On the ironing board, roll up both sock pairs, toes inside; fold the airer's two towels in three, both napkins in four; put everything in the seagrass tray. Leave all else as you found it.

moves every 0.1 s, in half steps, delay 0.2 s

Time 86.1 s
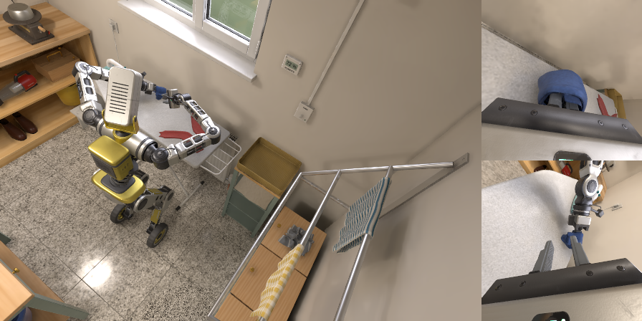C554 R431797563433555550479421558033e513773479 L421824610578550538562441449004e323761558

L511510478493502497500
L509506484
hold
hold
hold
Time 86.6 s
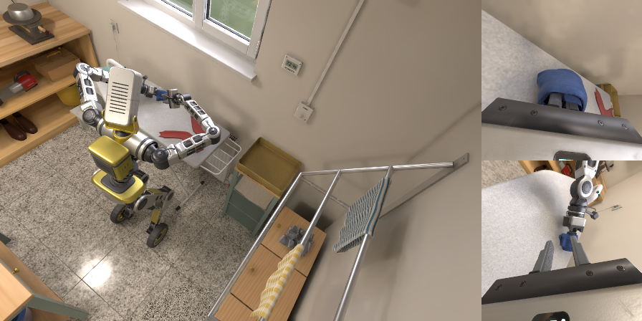C554 R431797563433555550479421558033e513773479 L424827604580550533560437451004e323764558

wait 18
L500500500500500500510
hold
hold
hold
hold
hold
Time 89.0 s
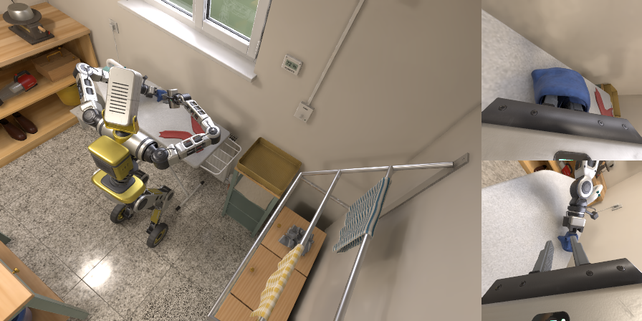C554 R431797563433555550479421558033e513773479 L424827604580550533560437451013e323764558

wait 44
L500500500499500498500
L497500500498500497500
L492502499497498495500
L488502496495498496500
L488502494496498498500
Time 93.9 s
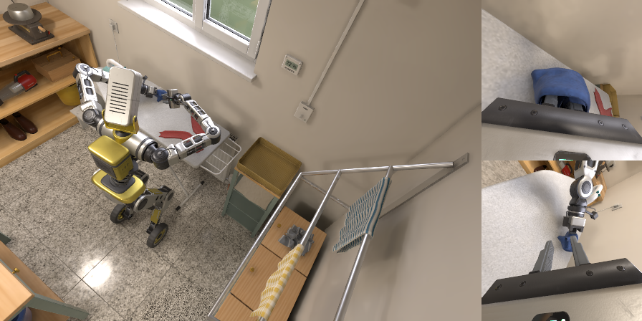C554 R431797563433555550479421558033e513773479 L424827604581549533559436451013e323765558

L488500494496498498500
L487500495
L487500495499498498500
L487500495
L487500495498498501500
